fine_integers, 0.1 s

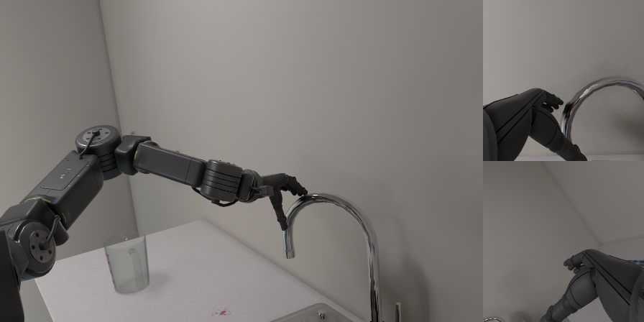R 494 -51 376, 23 96 -14, 97 -22 5, 81, tips 13 -10 103, 18 89 104, 3 90 105, -11 90 102, -24 88 86. L 459 583 324, 36 34 -87, -25 -86 -44, 81, tips 13 10 103, 18 -89 104, 3 -90 105, -11 -90 102, -24 -88 86. Camera 727 -519 733, -31 92 -25, 95 29 -11
49365,-5084,37635,-14685,-12284,-13353,8060,1252,-1034,10329,1776,8898,10428,330,8961,10528,-1056,8989,10218,-2365,8784,8576,45920,58314,32400,-26530,4633,-4215,8060,1264,1033,10331,1775,-8903,10426,331,-8953,10525,-1056,-9011,10210,-2367,-8791,8572

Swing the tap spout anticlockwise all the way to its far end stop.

49374,-5071,37639,-14669,-12283,-13365,8060,1252,-1034,10329,1776,8898,10428,330,8961,10529,-1056,8989,10218,-2365,8784,8576,45552,56517,30563,-26633,4998,-4238,8060,1261,1028,10332,1775,-8899,10427,330,-8948,10526,-1057,-9014,10208,-2366,-8789,8574
